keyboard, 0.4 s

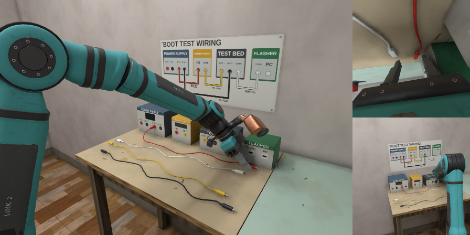R 250 410 667, 61 75 -27, 40 0 92, 55. Camera 439, -1 33 95, 100 3 0

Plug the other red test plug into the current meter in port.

> f6
